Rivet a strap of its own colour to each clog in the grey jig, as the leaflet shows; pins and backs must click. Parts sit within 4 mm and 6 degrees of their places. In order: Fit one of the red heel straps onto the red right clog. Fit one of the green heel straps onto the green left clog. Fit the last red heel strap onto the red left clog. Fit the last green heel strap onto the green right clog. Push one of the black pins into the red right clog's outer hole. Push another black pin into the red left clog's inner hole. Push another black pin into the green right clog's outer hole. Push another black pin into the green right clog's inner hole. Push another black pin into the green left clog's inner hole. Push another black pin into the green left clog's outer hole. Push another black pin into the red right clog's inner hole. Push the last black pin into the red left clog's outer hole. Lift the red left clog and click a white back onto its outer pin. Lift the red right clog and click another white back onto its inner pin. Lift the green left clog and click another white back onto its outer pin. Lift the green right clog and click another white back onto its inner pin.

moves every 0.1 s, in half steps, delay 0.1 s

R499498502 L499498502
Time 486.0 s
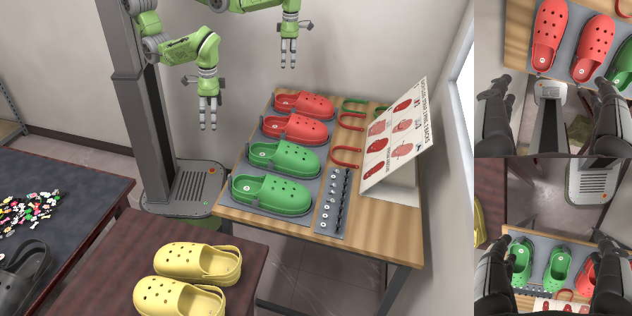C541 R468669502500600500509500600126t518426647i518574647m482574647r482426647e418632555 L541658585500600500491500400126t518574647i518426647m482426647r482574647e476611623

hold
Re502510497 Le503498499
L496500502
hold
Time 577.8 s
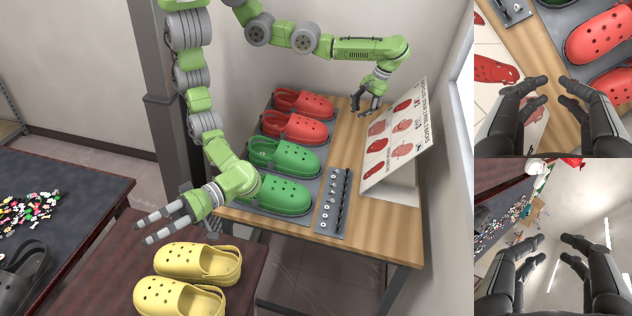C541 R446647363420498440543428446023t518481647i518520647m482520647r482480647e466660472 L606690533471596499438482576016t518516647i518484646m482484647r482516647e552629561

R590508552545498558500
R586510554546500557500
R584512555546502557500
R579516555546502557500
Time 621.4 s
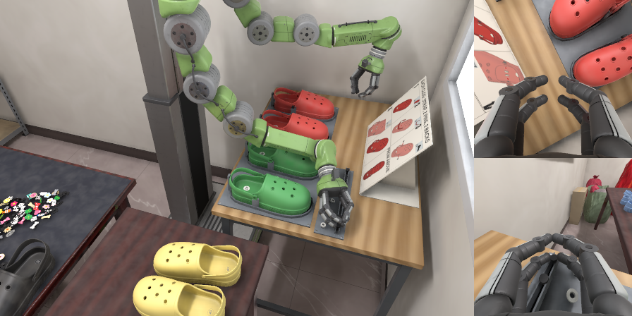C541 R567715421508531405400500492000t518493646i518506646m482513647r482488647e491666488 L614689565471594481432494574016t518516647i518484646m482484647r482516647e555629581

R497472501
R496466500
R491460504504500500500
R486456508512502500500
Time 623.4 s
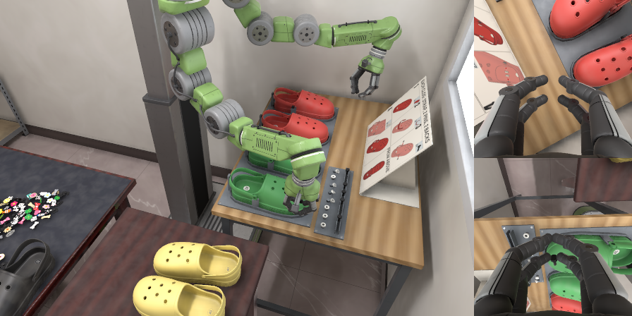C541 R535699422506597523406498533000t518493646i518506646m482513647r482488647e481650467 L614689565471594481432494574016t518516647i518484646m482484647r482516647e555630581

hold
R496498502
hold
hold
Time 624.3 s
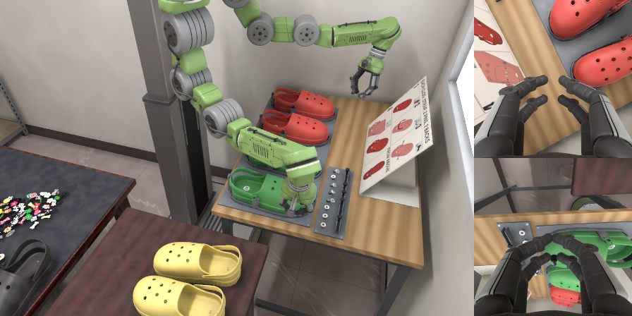C541 R533699423507595530406497534000t518493646i518506646m482513647r482488647e480648464 L614690565471594481433494574016t518516647i518484646m482484647r482516647e555630582

B455498500
B447498499
B445499499
B448499499
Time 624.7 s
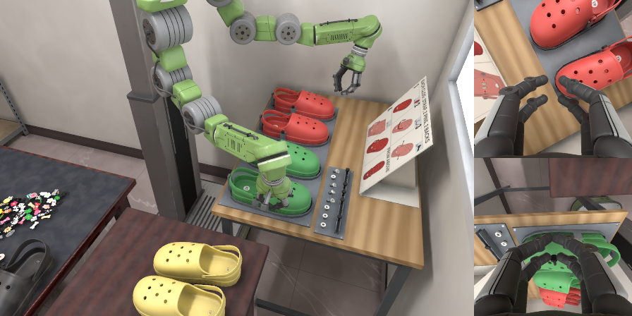C541 R513699429508595529406497534000t518493646i518506646m482513647r482488647e463648470 L594689571471594481433494574016t518516647i518484646m482484647r482516647e538630587

B459498500
B473499500
hold
hold
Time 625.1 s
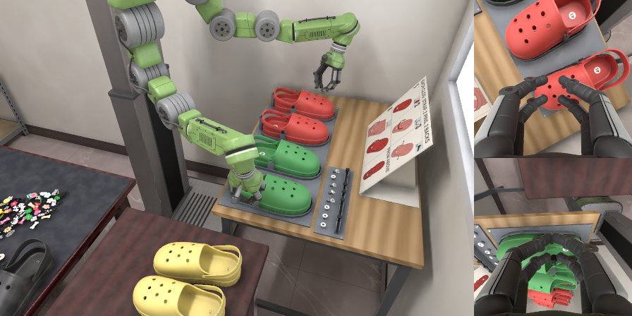C541 R498698434508595529406497534000t518493646i518506646m482513647r482488647e446648475 L579688576471594481433494574016t518516647i518484646m482484647r482516647e522630592

hold
hold
hold
hold
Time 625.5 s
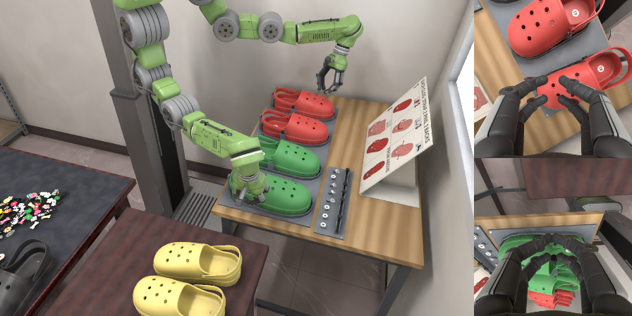C541 R501700434507595530406496534000t518493646i518506646m482513647r482488647e446648475 L582690575470594481433494574016t518516647i518484646m482484647r482516647e522630592

hold
hold
hold
hold
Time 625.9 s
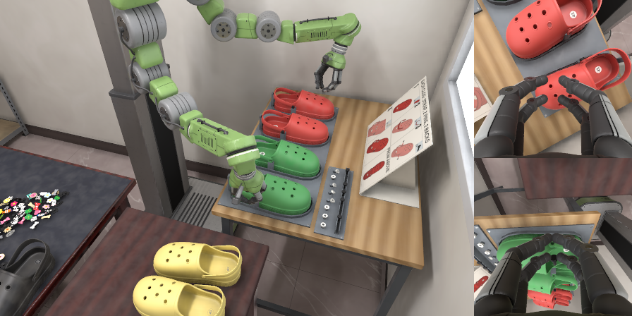C541 R499699434508595530406497534000t518493646i518506646m482513647r482488647e446648475 L580689576471594481433494574016t518516647i518484646m482484647r482516647e521630592

R499500502
R497508501
R499518502
R502522501500498500500
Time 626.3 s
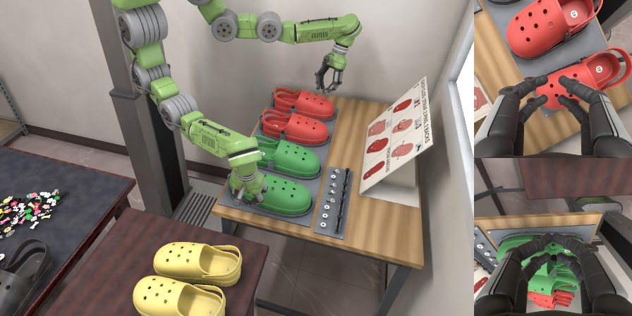C541 R499701434507595530406497534000t518493646i518506646m482513647r482488647e446648475 L580689576471594481433494574016t518516647i518484646m482484647r482516647e521630592

R502518501
hold
hold
R499498502
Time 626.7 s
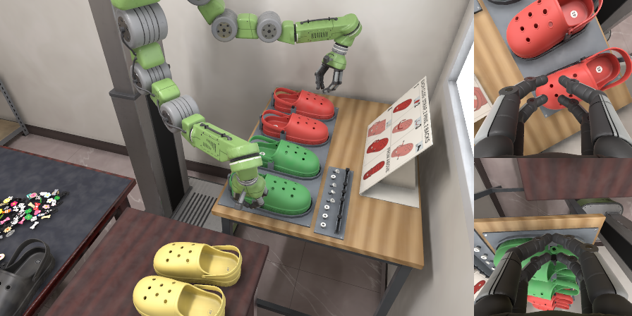C541 R500704434507595530406496533000t518493646i518506646m482513647r482488647e446650475 L580689576471594481433494574016t518516647i518484646m482484647r482516647e521630592

hold
hold
hold
R497512501
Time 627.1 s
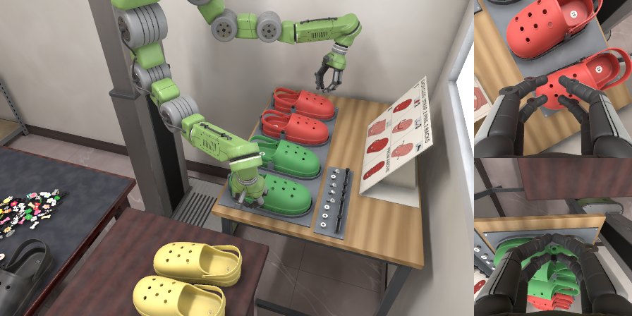C541 R500704434507595530406497533000t518493646i518506646m482513647r482488647e446650475 L580689576471594481433494574016t518516647i518484646m482484647r482516647e521630592

R497526501502500501500
R496536502
R496536502
R495530501
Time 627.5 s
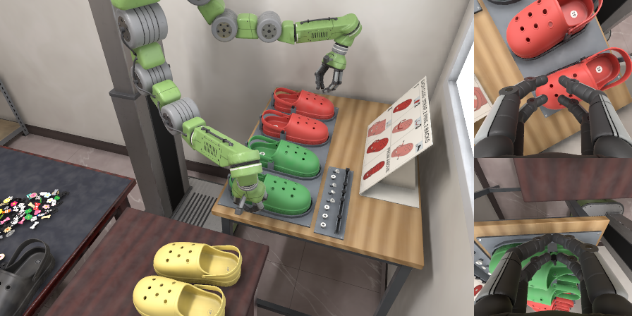C541 R500710434506595531406496533000t518493646i518506646m482513647r482488647e447652475 L580689576471594481433494574016t518516647i518484646m482484647r482516647e521630592

R497522501
R497514501
R499508502
hold
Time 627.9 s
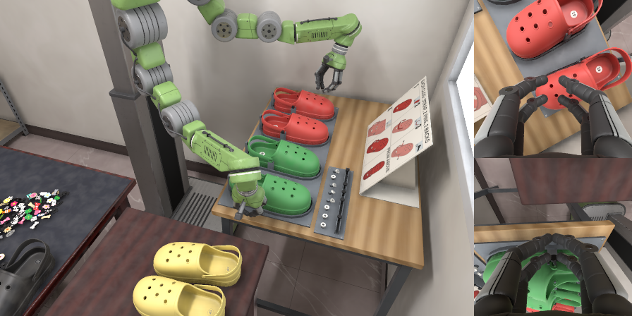C541 R500714434507595531406496533000t518493646i518506646m482513647r482488647e446654475 L580689576471594481433494574016t518516647i518484646m482484647r482516647e521630592

hold
R497498501
R497498501501500498500
hold
hold
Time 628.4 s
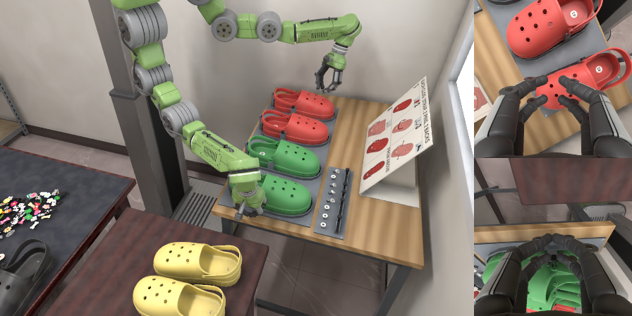C541 R499715434507595531406496533000t518493646i518506646m482513647r482488647e446655475 L580689576471594481433494574016t518516647i518484646m482484647r482516647e521630592

hold
R498498503
R499498506
R500498507
R501498510
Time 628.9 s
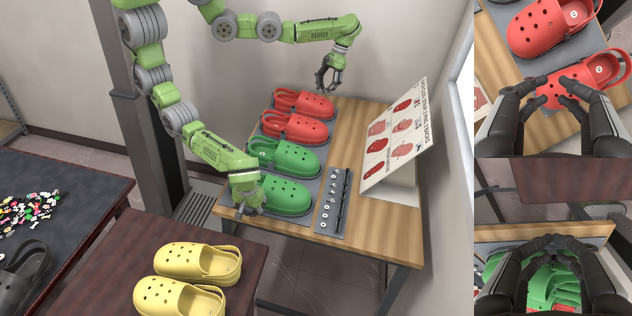C541 R500714435507595531406496533000t518493646i518506646m482513647r482488647e446655475 L580689576471594481433494574016t518516647i518484646m482484647r482516647e521630592

R501498510t500502499i500497498
R502500508
R502498508
R501498510i500496498
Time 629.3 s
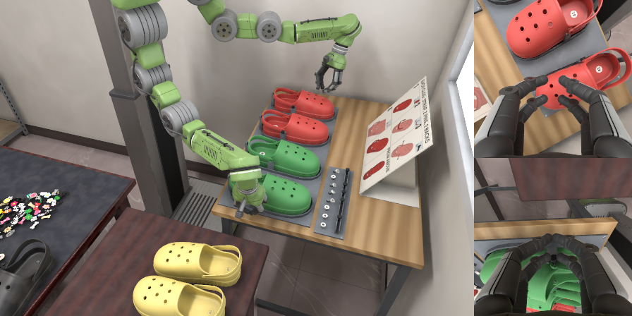C541 R500715436507595531406496533000t518493646i518506646m482513647r482488647e446655476 L580689576471594481433494574016t518516647i518484646m482484647r482516647e521630592

R501498510
R499498502
R497500498
Rt500503499r500504498
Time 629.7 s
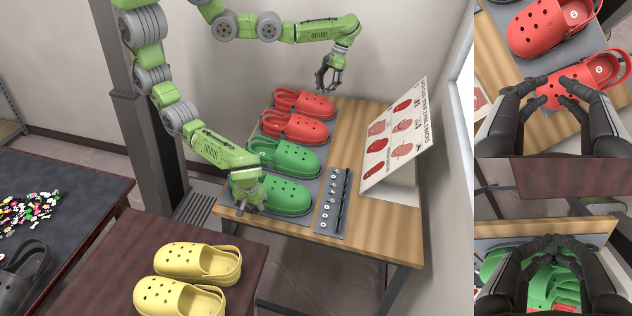C541 R500714437507595531406496533000t518493646i518506646m482510646r482492646e446655477 L580689576471594481433494574016t518516647i518484646m482484647r482516647e521630592

hold
hold
hold
R499498502t500502499r500501500
R498498503
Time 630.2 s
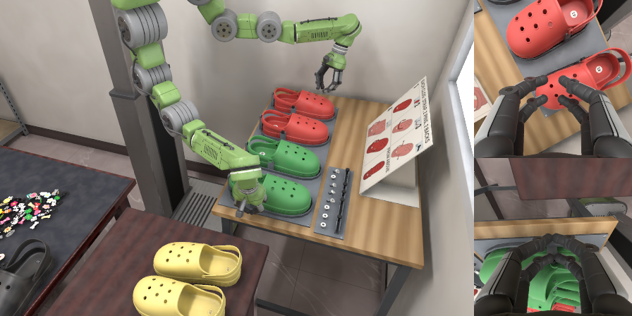C541 R500714437507595531406496533000t518493646i518506646m482509646r482494645e446655476 L580689576471594481433494574016t518516647i518484646m482484647r482516647e521630592

R500498504
Rm500498499
R500500504
Rt500502499i500496499
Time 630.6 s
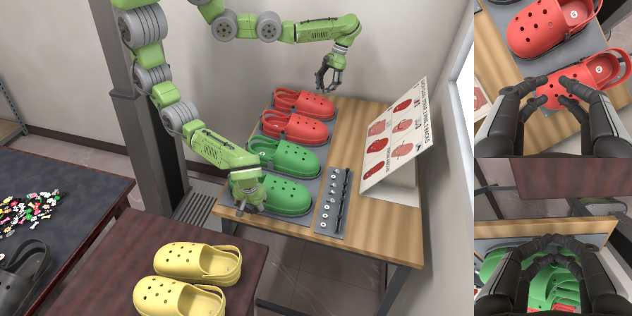C541 R500714437507595531406496533000t518493646i518506646m482509646r482494645e446655477 L580689576471594481433494574016t518516647i518484646m482484647r482516647e521630592

Rt500499500i500500499m500501500r500498501
Rt500493500i500507500m500505500r500492501
Rt500490501i500512501m500508501r500489502
Rr500488502
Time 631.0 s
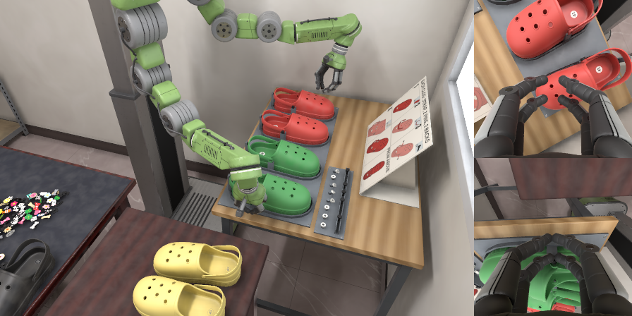C541 R500714437507595531406496533000t518491646i518507646m482510645r482493645e446655477 L580689575471594481433494574016t518516647i518484646m482484647r482516647e521630592

Rt500495500i500507501r500491501
Rr500496501
Rr500499500
Rr500501500
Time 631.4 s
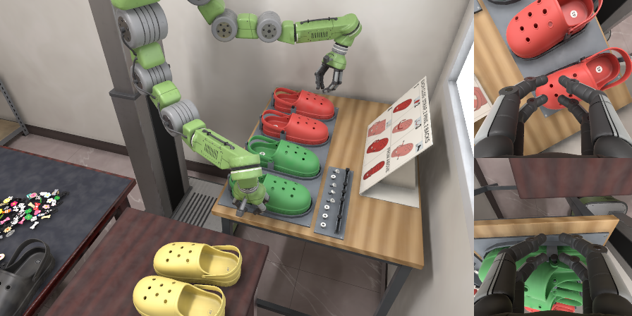C541 R501715437507595531406496533019t518482646i518517647m482517646r482481647e446655477 L580689576471594481433494574016t518516647i518484646m482484647r482516647e521630592

hold
hold
R499490502
R499480502
R497472501
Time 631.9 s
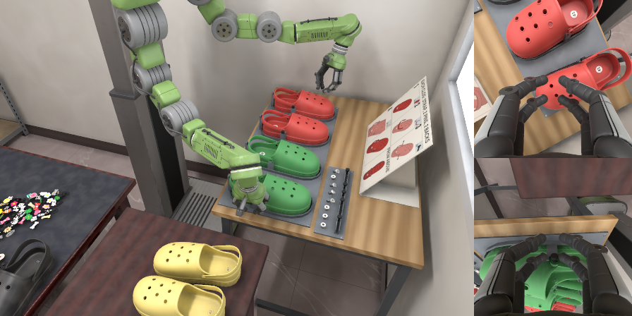C541 R501713437507595531406496533019t518482646i518517647m482517646r482482647e446655477 L580689576471594481433494574016t518516647i518484646m482484647r482516647e521630592

R497466501
R497464501
R499466502
R500474500
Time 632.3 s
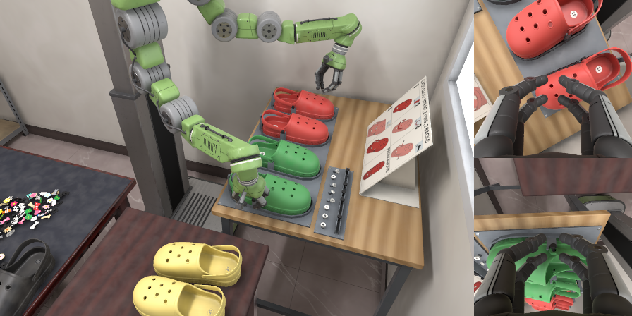C541 R500707438507595531406497533019t518482646i518517647m482517646r482482647e446652477 L580689576471594481433494574016t518516647i518484646m482484647r482516647e521630592

R500482500
hold
R497496501
R497498501
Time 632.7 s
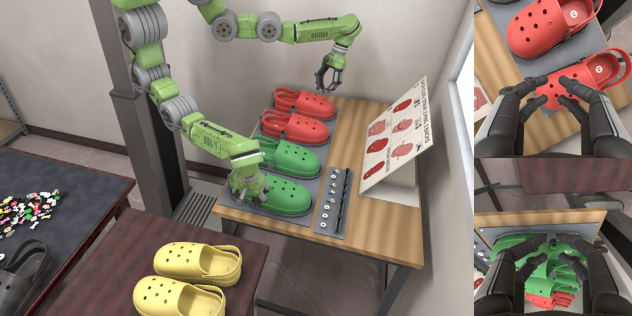C541 R501703437507595531406496533019t518482646i518517647m482517646r482482647e446650477 L580689576471594481433494574016t518516647i518484646m482484647r482516647e521630592

hold
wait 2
B503500500
B510498500
B521496500
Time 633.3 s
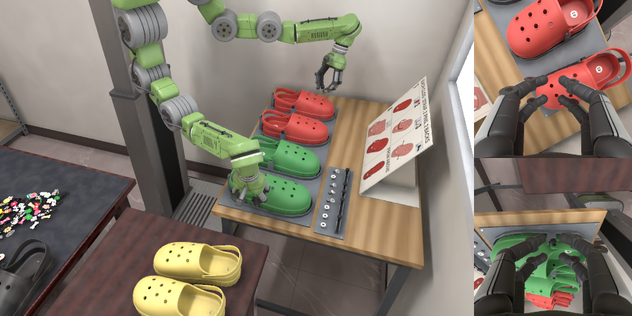C541 R501703437507595531406497533019t518482646i518517647m482517646r482482647e446650477 L581689575471594481433494574016t518516647i518484646m482484647r482516647e522630592

B531494500
B540493500
B545493500
B548492500
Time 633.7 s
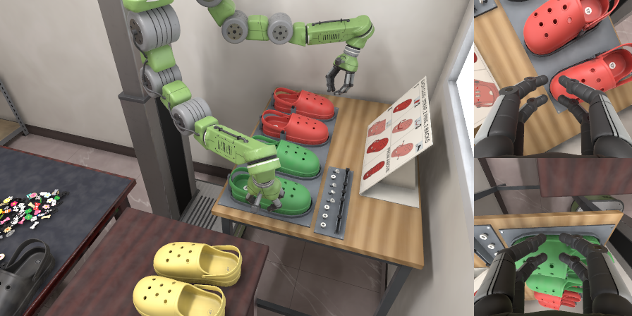C541 R513703430507595531406496533019t518482646i518517647m482517646r482482647e457650470 L593689568471594481433494574016t518516647i518484646m482484647r482516647e532630586

B546492500
B542493500
B536494500
B527495500
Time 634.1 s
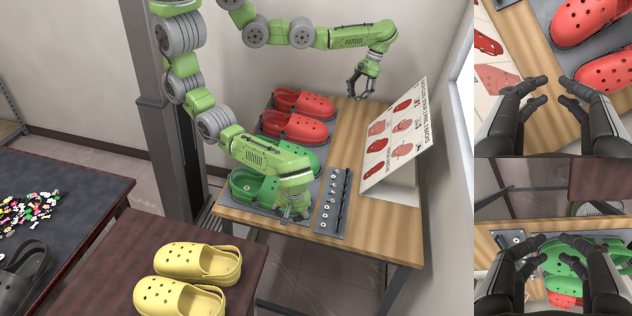C541 R531704420507595531406496533019t518482646i518517647m482517646r482482647e474650461 L611689558471594481433494574016t518516647i518484646m482484647r482516647e549630576

B516497500
hold
hold
hold
